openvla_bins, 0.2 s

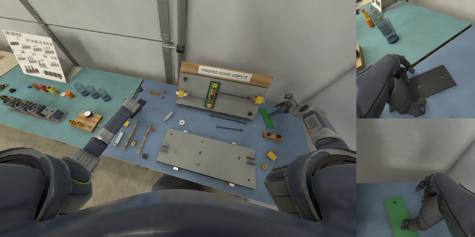R 617 -54 775, -24 26 94, 71 -62 35, 48, tips 15 3 124, 15 90 125, 6 44 74, -10 40 66, -21 39 59. L -288 -79 817, 17 21 96, 87 42 -25, 40, tips 15 -9 117, 15 -84 117, 6 -44 75, -10 -40 66, -21 -39 60. Base. Head 0 60. Camera 692, 0 -50 -87

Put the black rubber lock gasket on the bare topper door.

128 128 128 128 128 128 129 128 128 128 128 128 128 128 128 128 128 128 128 128 128 128 128 132 135 128 128 128 107 128 128 128 128 128 128 128 128 128 128 128 128 128 128 128 128 128 128 128 128
